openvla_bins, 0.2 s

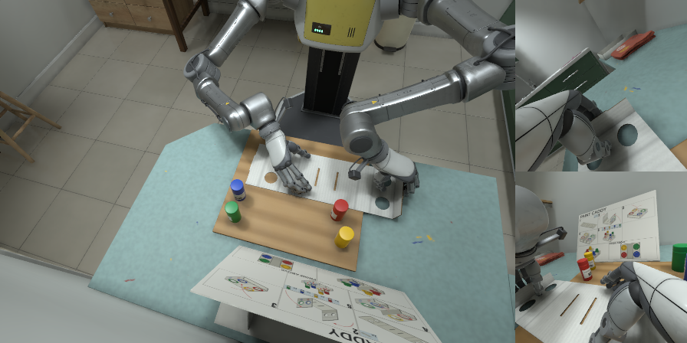R 146 -3 822, 77 47 43, -18 81 -56, 104, tips 9 -11 133, 25 112 135, 7 113 135, -11 114 131. L 372 50 778, 20 52 83, -94 -14 32, 30, tips 15 -31 133, 25 -78 135, 6 -78 136, -11 -80 131. Base. Camera 1524, -7 -50 -86

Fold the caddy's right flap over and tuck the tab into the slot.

128 128 128 128 128 128 255 128 128 128 128 128 128 128 128 128 128 128 128 122 126 128 130 124 132 70 128 132 129 128 128 128 128 127 128 128 128 128 128 128 128
